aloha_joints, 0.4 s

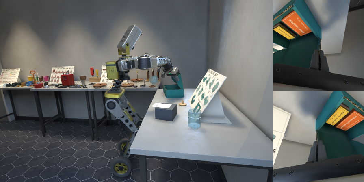R joints 97 52 -97 114 70 -54 28, 514 -130 168, 54 33 -78, -63 76 -11, 2. L joints 101 55 -101 118 69 -54 33, 504 153 170, 56 -29 -78, 58 81 11, 2. Torso joints 349. Base. Camera 294 -1537 418, -10 97 -23, 99 9 -6
[1.764, 0.969, -1.764, 2.052, 1.208, -0.948, 0.568, 0.02, 1.697, 0.900, -1.694, 1.988, 1.229, -0.947, 0.490, 0.02, 0.349, 0.000, 0.000, 0.000]

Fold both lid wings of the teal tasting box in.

[1.713, 0.881, -1.741, 2.165, 0.918, -1.145, 1.125, 0.03, 1.653, 0.828, -1.680, 2.109, 0.928, -1.129, 1.039, 0.03, 0.348, 0.000, 0.000, 0.000]
